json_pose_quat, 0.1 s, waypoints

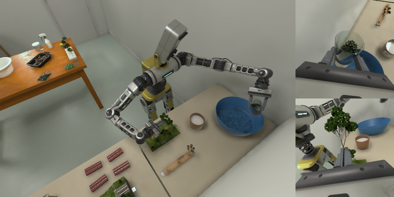R 330 -243 203, -6 98 -18, 100 5 -5, 2. L 679 208 326, 41 -52 -74, -91 -22 -35, 57. Base. Camera 696 -593 1095, -52 34 -78, 62 78 -7
{"right": {"position": [0.330, -0.243, 0.203], "rotation": [0.478, -0.541, -0.545, -0.427], "gripper": 0.002}, "left": {"position": [0.679, 0.208, 0.326], "rotation": [0.062, 0.698, -0.621, 0.352], "gripper": 0.057}, "base": [0.000, 0.000, 0.000]}

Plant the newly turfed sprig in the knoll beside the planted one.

{"right": {"position": [0.314, -0.252, 0.179], "rotation": [0.486, -0.541, -0.536, -0.429], "gripper": 0.004}, "left": {"position": [0.679, 0.209, 0.326], "rotation": [0.061, 0.697, -0.622, 0.351], "gripper": 0.053}}
